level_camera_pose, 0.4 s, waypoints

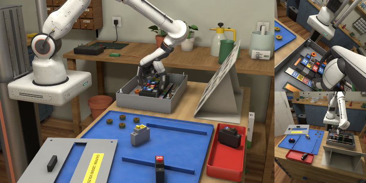R 62 530 1439, 7 100 -1, -94 7 34, 46, tips 22 21 177, 22 111 178, 9 64 89, -14 61 79, -31 59 72. Base. Camera 599, -1 36 93, 100 2 0
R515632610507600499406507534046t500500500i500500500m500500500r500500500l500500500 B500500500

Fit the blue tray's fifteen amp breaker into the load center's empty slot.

R516634610503600501406502534031t502537492i504464492r500500499l501500500
